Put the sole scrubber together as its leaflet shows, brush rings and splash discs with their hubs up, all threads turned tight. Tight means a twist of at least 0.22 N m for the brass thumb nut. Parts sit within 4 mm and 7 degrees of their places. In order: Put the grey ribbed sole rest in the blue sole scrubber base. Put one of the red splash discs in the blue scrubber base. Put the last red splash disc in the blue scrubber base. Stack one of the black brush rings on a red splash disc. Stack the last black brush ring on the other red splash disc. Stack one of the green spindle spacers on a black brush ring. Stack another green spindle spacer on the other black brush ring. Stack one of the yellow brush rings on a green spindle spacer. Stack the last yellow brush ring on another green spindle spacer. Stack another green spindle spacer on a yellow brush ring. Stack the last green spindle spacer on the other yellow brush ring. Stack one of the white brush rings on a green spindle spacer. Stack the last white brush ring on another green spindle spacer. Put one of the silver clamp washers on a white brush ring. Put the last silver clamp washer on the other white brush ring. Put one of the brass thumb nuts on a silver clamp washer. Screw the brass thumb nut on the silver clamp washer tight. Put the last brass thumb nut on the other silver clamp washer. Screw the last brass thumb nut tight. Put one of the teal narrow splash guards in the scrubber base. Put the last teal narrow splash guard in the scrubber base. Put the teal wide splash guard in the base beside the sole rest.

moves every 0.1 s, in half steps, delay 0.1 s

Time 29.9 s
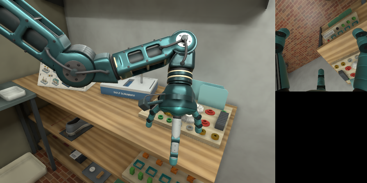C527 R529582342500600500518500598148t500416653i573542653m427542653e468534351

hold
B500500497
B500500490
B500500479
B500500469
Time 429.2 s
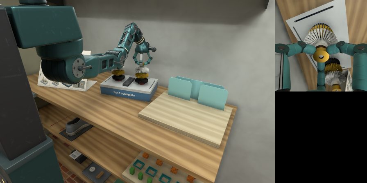C527 R512590521500600500403500477028t500478635i519511635m480512635e475559460

R500498500500562500500t500504498i494496497m506496497
R500498500501536498500t500501499i498499499m502499499
R500498500501508498500t500499500i501500500m499500500
R500498500500474500500t500498500i501501500m499501500
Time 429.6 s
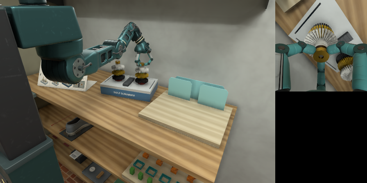C527 R512590521500600500400500505030t500477636i520512635m479512636e474550461

R500498500499446502500t500498500i502501500m498501500
R500500500499430502500t500498500
R501500498500422500500
R501502498500418500500
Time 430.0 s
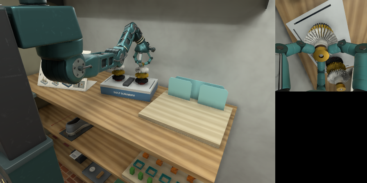C527 R512590521500600500410500457034t500475636i522513635m478513636e476563459

R500502500500418500500t500501501i501500501m500500501
R502500501500438500500t500500501i499500501m501499501
R503498499500472500500t500504499i496498499m505497498
R501500498500514500500t500503500i498499500m502499500
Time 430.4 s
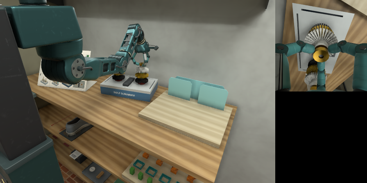C527 R512590521501600499437500423033t500476636i521512636m478513637e479567456

R498502499502554501500t500502499i497498499m504498498
R500500500500576500500t500504498i495497497m507496496
R500500500500582500500t500505497i494496496m508495495
R500498500500580500500t500505497i493496496
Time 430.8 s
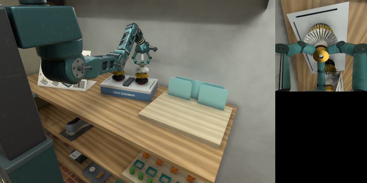C527 R512590521500600500407500462029t500478636i519511635m480512636e476562459

R500498500500572500500t500505497i493496496m508495495
R502498501501560498500t500504498i495497497m506497497
R500498500501538498500t500501499i499499499m502499499
R500498500500508500500t500499500i501500500m499500500
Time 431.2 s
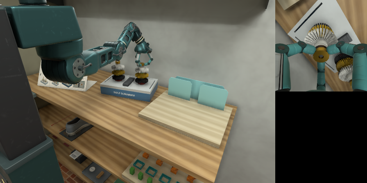C527 R512590521500600500400500506029t500478636i519511635m480512636e474549461

R502498501500472500500t500498500i501501500m499501500
R503498499500446500500t500498500i502501500m498501500
R501500498500432500500t500498500
R500500500500422500500t500498500
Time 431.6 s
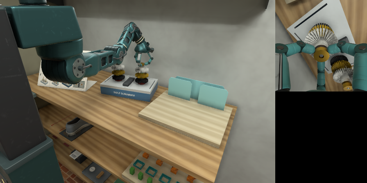C527 R512590521500600500404500472033t500475636i521512635m478513636e475560459

R500500500500418500500i501501500
R501500498500418500500t500500501i501500501
R501502498500440500500t500501501i500500501m501499500
R502500501500472500500t500504499i496497498m505497498
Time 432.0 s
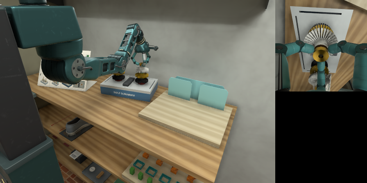C527 R513590521501600500434501425035t500475636i522513636m477513636e479568456

R500500500499512502500t500503500i498499500m502499500
R498500499499554502500t500502499i497499499m502499499
R498500499500578500500t500504497i494497497m507496496
R500500500501582498500t500508495i490494494m511494493
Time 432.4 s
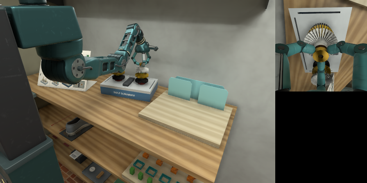C527 R512590521500600500414500449030t500477636i520511635m479512636e476564458

R500500500500578500500i490494493m511493493
R500498500500572500500
R502496501501562498500t500505498i493496496m508495496
R500496500499538497500t500501499i498499499m502499499
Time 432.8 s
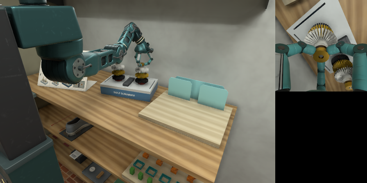C527 R512590521500600500400500501028t500478635i519511634m480512635e474551461

R500498500500508500500t500499500i501500500m499500500
R500498500500472500500t500498500m499501500
R501498498500446500500t500498500i501501500m498501500
R500500500500430500500
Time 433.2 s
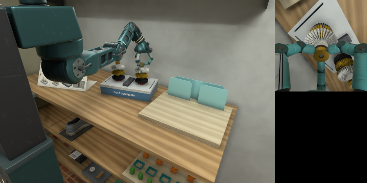C527 R512590521500600500401500485032t500476635i520512635m478513635e474556460

R500502500500422500500i501501500
R501502498499418502500
R503500499499418502500t500500501i501501501m499500501
R502500501500440500500t500503501i498499501m503498501
